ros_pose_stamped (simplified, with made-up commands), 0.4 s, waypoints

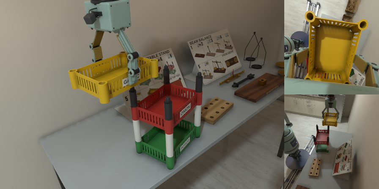R 646 242 377, 1 2 -100, 99 14 2, 158. Base. Camera 21 591 683, 71 -51 -48, -62 -78 -9
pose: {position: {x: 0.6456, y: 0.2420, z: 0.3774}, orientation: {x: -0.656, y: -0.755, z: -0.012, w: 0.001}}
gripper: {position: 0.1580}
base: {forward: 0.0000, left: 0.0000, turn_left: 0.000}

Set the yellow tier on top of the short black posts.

pose: {position: {x: 0.5905, y: 0.0856, z: 0.3675}, orientation: {x: -0.632, y: -0.775, z: -0.002, w: -0.002}}
gripper: {position: 0.1485}
base: {forward: -0.0001, left: 0.0000, turn_left: 0.000}
